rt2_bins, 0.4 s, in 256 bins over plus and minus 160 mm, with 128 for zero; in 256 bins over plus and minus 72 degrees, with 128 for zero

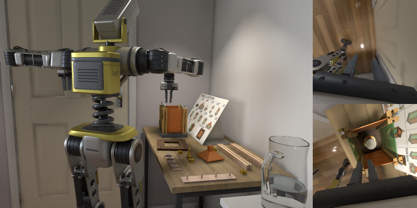R 535 -137 1013, 0 0 -100, 38 -92 0, 16. L 269 441 1087, 0 0 -100, 99 13 0, 39. Base. Camera -847 -528 1199, 94 32 -14, 33 -94 2

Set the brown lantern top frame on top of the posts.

0 128 128 128 128 128 128 219 128 128 128 128 128 128 165 124 128 112
